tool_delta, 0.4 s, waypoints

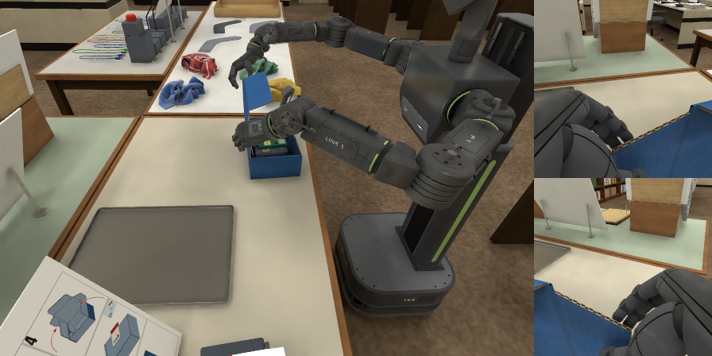R -83 454 1032, 7 76 -64, -99 0 -12, 24, tips 13 21 105, 18 58 106, 4 58 105, -10 58 102, -23 60 92. L -42 453 699, -7 76 64, 99 0 12, 25, tips 13 -20 104, 18 -58 105, 3 -58 105, -10 -58 103, -23 -60 92. Base. Camera 642, 1 65 76, 100 -1 0

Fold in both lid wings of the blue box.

R500496499490500513484t500507500i500489500m499493500r500490500l500491500 L499502500510500488485t500494500i500510500m500509500r500511500l500509500 B500500500
